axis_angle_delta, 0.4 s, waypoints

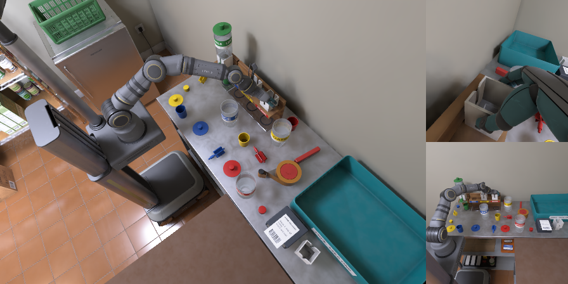R 647 -312 185, 53 0 -85, 0 -100 0, 53, tips 14 6 105, 18 71 105, 3 72 105. Base. Camera 145 -754 1082, 17 42 -89, 81 -58 -12

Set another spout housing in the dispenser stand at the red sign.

position: -0.1 0.0 -0.1; rotation: 0.50 0.85 -0.13 0.1; gripper: 6.0; thumb: 0.1 -0.3 0.0; index: 0.0 0.3 0.0; middle: 0.0 0.3 0.0
base: 0.0 0.0 0.0
